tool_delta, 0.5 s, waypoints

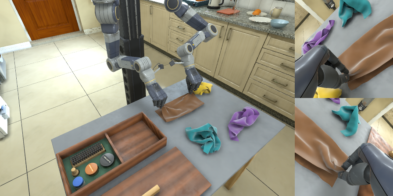R 50 602 641, 0 100 0, 65 0 -76, 0, tips 13 41 125, 17 52 126, 6 45 63, -10 42 56, -22 41 51. L 236 601 758, 0 100 0, -46 0 89, 0, tips 12 -40 125, 16 -53 126, 6 -45 63, -10 -43 56, -22 -42 51. Base. Camera 654, -2 65 76, 100 3 0

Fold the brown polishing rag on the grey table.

R502491515500500496500t503520493i503482492m500499500r500500500l501500500 L495501516500500498500t505480493i504520492m500501501r500500500l501500500 B500500500
